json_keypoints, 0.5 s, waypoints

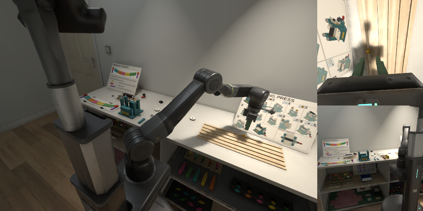R 616 -436 95, 0 0 -100, -100 0 0, 31. Base. Camera -310 -334 654, 75 45 -49, 52 -85 1
{"arm": {"points": [616.2, -435.2, 215.4, 641.8, -435.5, 95.4, 590.6, -435.6, 95.4]}, "base": [0.0, 0.0, 0.000]}

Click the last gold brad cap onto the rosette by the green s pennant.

{"arm": {"points": [621.9, -440.5, 146.7, 647.5, -440.4, 26.7, 596.3, -440.9, 26.8]}, "base": [0.0, -0.1, 0.000]}
